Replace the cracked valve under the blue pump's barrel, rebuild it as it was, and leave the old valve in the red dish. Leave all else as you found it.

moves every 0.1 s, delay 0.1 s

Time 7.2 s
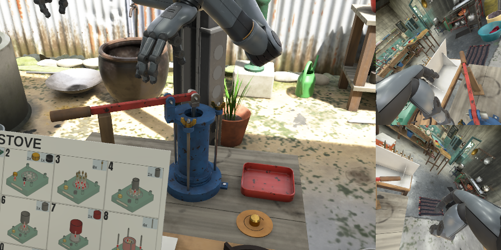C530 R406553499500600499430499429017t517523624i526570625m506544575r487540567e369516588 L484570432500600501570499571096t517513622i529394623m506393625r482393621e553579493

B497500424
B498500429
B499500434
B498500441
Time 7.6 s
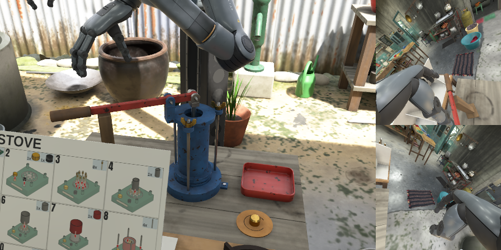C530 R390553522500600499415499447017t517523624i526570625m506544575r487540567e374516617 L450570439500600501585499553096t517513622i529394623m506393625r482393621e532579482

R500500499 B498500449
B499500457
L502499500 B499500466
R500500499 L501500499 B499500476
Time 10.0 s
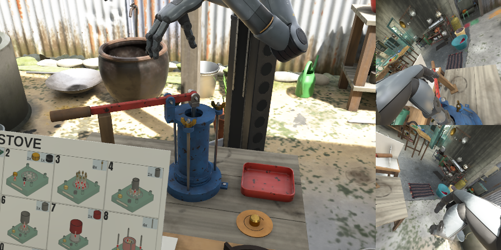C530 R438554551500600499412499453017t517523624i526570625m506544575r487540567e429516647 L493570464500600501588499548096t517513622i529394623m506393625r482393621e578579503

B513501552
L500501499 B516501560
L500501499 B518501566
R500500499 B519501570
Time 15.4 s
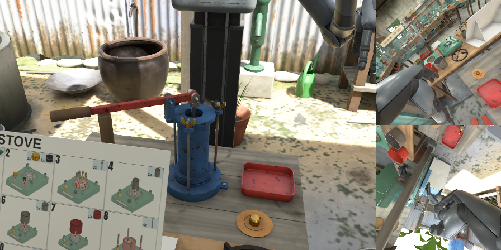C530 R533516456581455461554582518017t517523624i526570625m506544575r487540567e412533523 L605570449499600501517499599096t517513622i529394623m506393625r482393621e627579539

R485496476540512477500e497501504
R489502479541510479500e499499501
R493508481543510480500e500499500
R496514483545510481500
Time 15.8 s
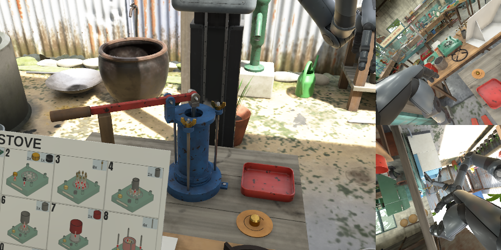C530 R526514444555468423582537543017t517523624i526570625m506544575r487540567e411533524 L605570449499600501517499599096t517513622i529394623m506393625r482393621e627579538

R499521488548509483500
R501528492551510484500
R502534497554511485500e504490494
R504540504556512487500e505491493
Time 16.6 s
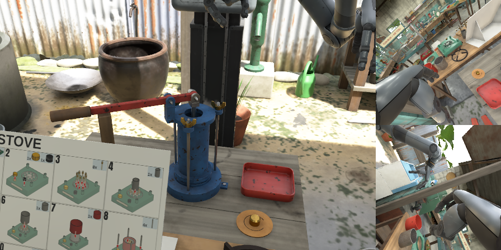C530 R526546443532578447588454485017t517523624i526570625m506544575r487540567e414524519 L605570449499600501517499599096t517513622i529394623m506393625r482393621e627579538

R500533531557526501500e511481489
R498524525550528503500e512482489
R497518519544530505500e512481490
R496513513537531508500e513482490
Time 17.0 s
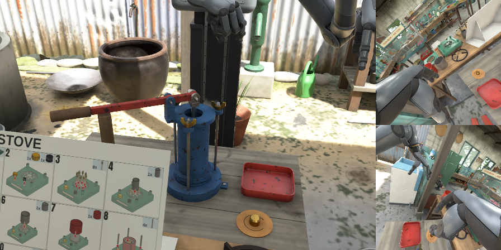C530 R526562458527595513568491427017t517523624i526570625m506544575r487540567e418517515 L605570449499600501517499599096t517513622i529394623m506393625r482393621e627579539

R494508508531532510500e513482491
R493505503526532510500e513482492
R492503500522532511500e514483492
R491502498519533512500e514483493
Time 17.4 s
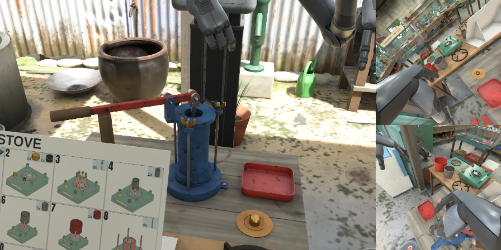C530 R524566463531584544526537411017t517523624i526570625m506544575r487540567e424509511 L605570449499600501517499599096t517513622i529394623m506393625r482393621e627579538

R490501497516533512500e514484494
R489499496513531512500e512484496
R489498496511530512500e514485495
R489497496508530513500e514485496
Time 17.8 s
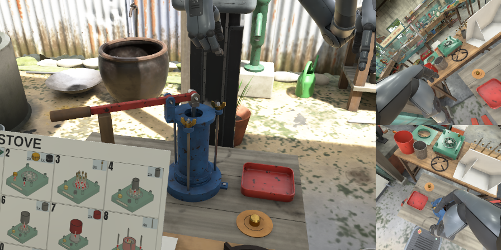C530 R520566462541578547475559423017t517523624i526570625m506544575r487540567e429502508 L605570449499600501517499599096t517513622i529394623m506393625r482393621e627579539

R488497497507528513500e513486497
R487495497505527512500e512486498
R487495497503525512500
R488494497502523511500
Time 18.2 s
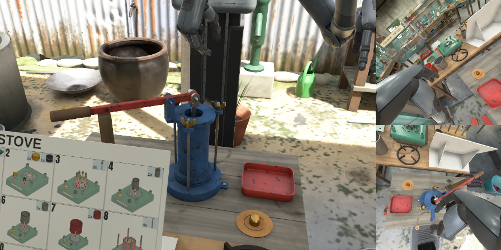C530 R515564460545581537436558449017t517523624i526570625m506544575r487540567e434496507 L605570449499600501517499599096t517513622i529394623m506393625r482393621e627579539

R488493497501522511500
R489493498501520510500
R490494499500517509500
R491494499500515508500
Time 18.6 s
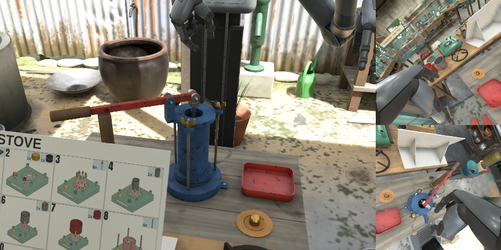C530 R509562459542587524415547476017t517523624i526570625m506544575r487540567e438492507 L605570449499600501517499599096t517513622i529394623m506393625r482393621e627579539

R491494500499514508500
R493494500499512507500
R494495499499509505500
R495496499499507504500
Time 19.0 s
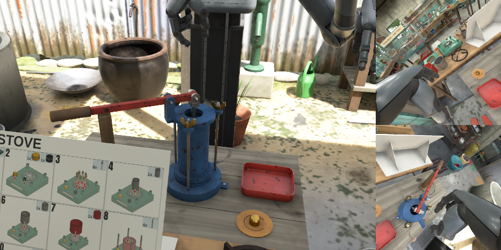C530 R505559458536592515407537495017t517523624i526570625m506544575r487540567e441489507 L605570449499600501517499599096t517513622i529394623m506393625r482393621e627579539

R496497500500505503500
R498498501500503502500
R499499500500502501500
R500500500
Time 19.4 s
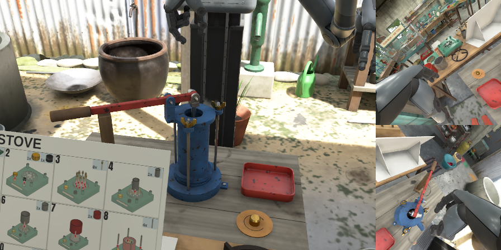C530 R504558458533594511406533502017t517523624i526570625m506544575r487540567e442488507 L605570449499600501517499599096t517513622i529394623m506393625r482393621e627579539

hold
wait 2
Lt505497501i500498499m500499500
Lt534477502i501491496m500492499r500497499
Lt557447490i503475486m500481496r499488495
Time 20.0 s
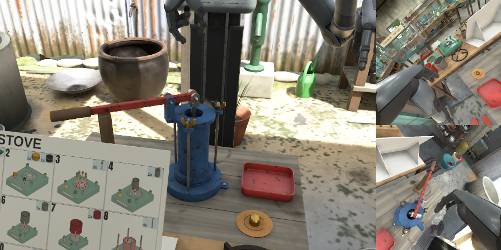C530 R504558458533594511405532503017t517523624i526570625m506544575r487540567e442488507 L605570449499600501517499599096t518512622i529394623m506393625r482393621e627579539

Lt552421469i504467476m500463484r498476488
Lt514413454i503474478m500466480r497474484
Lt486436463m500482487r498477483
Lm500491491r499487488
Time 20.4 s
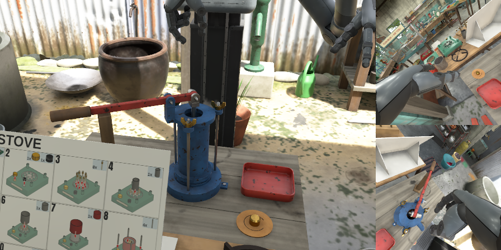C530 R504558458533594511405532503017t517523624i526570625m506544575r487540567e442488507 L605570449499600501517499599056t583432594i533362602m506357611r480370610e627579539

Lt490492496i500502502m500496496
Lt496506506i497523520m500519513r501507506
Lt492520512i494555530m500568520r505548521
Lt482532512i492575523m500598489r508589502
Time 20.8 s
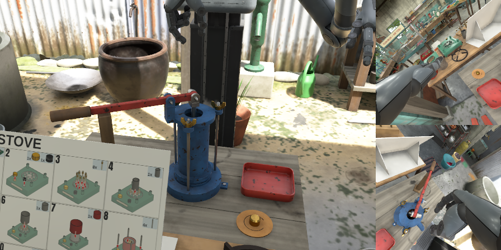C530 R504558458533594511405532503017t517523624i526570625m506544575r487540567e442488507 L605570449499600501517499599027t563402578i532364604m506354608r478359600e627579539

Lt470541502i493570506m500578459r507587463
Lt470536494m500536458r503549453
Lt481522494i498518496m500508480
Li500503499m500502493r500502491
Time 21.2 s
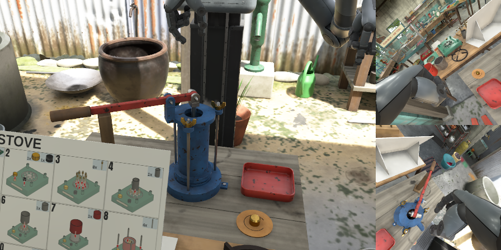C530 R504558458533594511405532503017t517523624i526570625m506544575r487540567e442488507 L605570449499600501517499599000t536445588i524450625m506455584r487459580e627579539

Lt492504495i501493502m500500495r500501494
R499507500 L495501500500502500500t492504495m500500496r500500495
R499521500 L488503501500507500500t493504496i501490504
R500534501e502510494 L479505502500512500500t493504495i501490505
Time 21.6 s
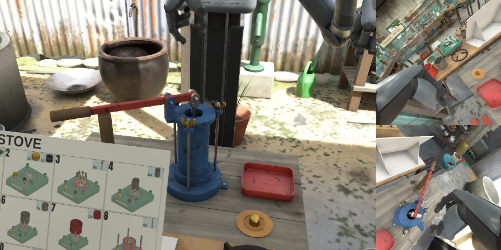C530 R504559458533594511405532503017t517523624i526570625m506544575r487540567e442488507 L605571449499600501518499598000t535452587i522466617m506456576r487460568e627579539

R500543501 L473507502500515500500t493505495
R500544501 L470508502500516500500i501489505
R499539500 L468509503500517500500t494505495
R499531500 L467509503500518500500t494506496
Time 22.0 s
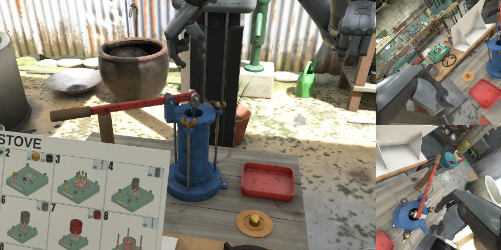C530 R504576458532594511405532503017t517523624i526570625m506544575r487540567e443494503 L594573450500600501538499592000t535454586i522467617m506456575r487460567e626579538

R500523500499500500500 L467509503500518500500t494506495i501486507
R500513501 L468508503500518500500t494506496i501486506
R500505501 L469509503500518500500t495504496i501487506
L469509503500517501500t498501497
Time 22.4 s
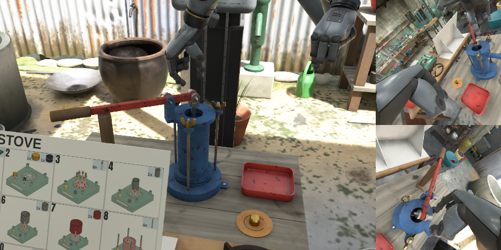C530 R503587458532594511405532503017t517523624i526570625m506544575r487540567e444500501 L580577451500600501562499579000t531459583i523457622m506456575r487460567e625580535

L468509503500517501500t498500498
L469508502499517500500t498499499
L470507502499517500500t498499499i500501500
L473507503500515500500t498498499i500502500e491502488
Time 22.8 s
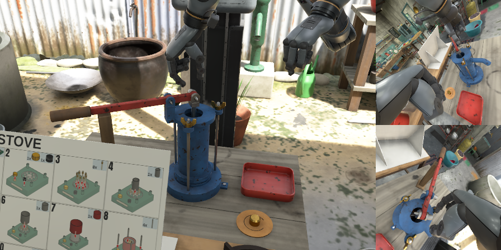C530 R503587458532594511405532503017t517523624i526570625m506544575r487540567e444500501 L566581452500600500580500560000t528459582i524452623m506456575r487460567e623580530

L477507502500512500500t497498499
L482505502500509500500i500499500
L487503502500507501500t499499499
L492501501500505501500
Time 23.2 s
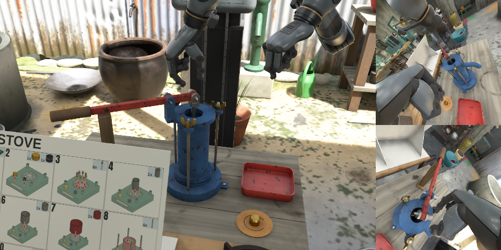C530 R503587458532594511405532503017t517523624i526570625m506544575r487540567e444500501 L556584453501600500590499544000t525457581i523453624m506456575r487460567e620580526

L497501500i500498501
hold
Li500499500
hold
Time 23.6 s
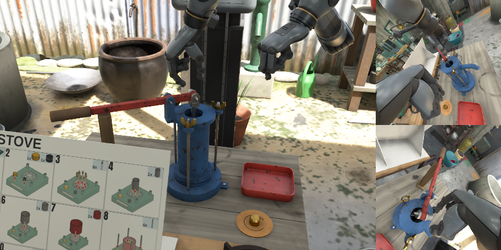C530 R503587458532594511405532503017t517523624i526570625m506544575r487540567e444500501 L554585454500600500592500540000t525457581i524452624m506456575r487460567e620580525

hold
R499510500
R499520500 Li500498501
R499521500
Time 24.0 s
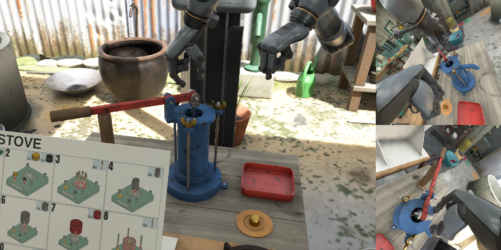C530 R503588458532594511405532503017t517523624i526570625m506544575r487540567e444500501 L554585454500600500592500540000t525457581i523453624m506456575r487460567e620580525

R499515500 Li500499500
R499509501
hold
hold
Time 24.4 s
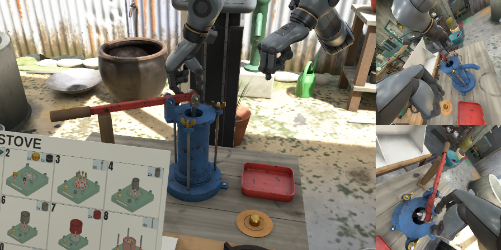C530 R503595458532594511405532503017t517523624i526570625m506544575r487540567e445504500 L554585454500600500592500540000t525457581i523453624m506456575r487460567e620580525

Li500498501
Rt500504500i500497500
Rt500506500i500495500 Li500499500
Rt500506500i500495500
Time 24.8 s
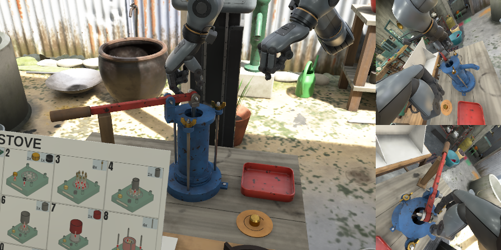C530 R503595458532594511405532503015t517525624i525569625m506544575r487540567e444504500 L554585454500600500592500540000t525457581i524452624m506456575r487460567e620580525

Rt500505500i500495500
Rt500505500i500495500
Rt500505500i500495500 Li500498501
Rt500505500i500495500
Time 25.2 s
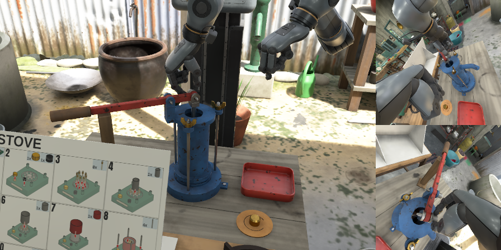C530 R503595458532594511405532503005t517531624i525562625m506544575r487540567e444504500 L554585454500600500592500540000t525457581i523453624m506456575r487460567e620580525

Rt500501500i500498500 Li500499500
Rt500508497i499492497m500500499r500500499
Rt502515495i499485494m500500497r500500497
Rt502520493i498481492
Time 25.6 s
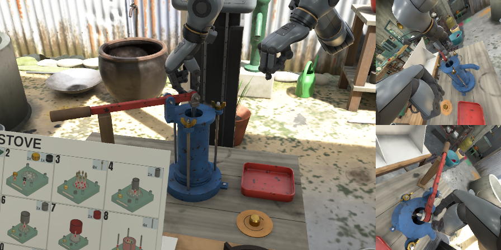C530 R503595458532594511405532503002t517533624i525560625m506544575r487540566e444504500 L554585454500600500592500540000t525457581i523453624m506456575r487460567e620580525

R500500503m500500497r500500497e501496501
R499500506t503519493i498481492m500500497r500500497 Li500498501
R497499510m500500497r500500497
R496499513m500500497r500500497 Li500499500
